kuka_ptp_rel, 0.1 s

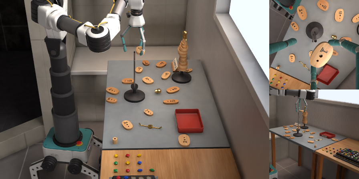R joints 84 37 -76 124 92 -101 76, 467 -71 321, -1 1 -100, 98 18 -1, 90, tips 0 -58 200, 42 23 200, -42 22 200. Torso joints 481. Base. Camera 720 -1942 1285, -12 83 -54, 99 14 0

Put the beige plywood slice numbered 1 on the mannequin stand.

PTP_REL {A1 -0.17, A2 -0.32, A3 -0.08, A4 1.26, A5 0.05, A6 0.09, A7 1.83}
GRIP(74.5)
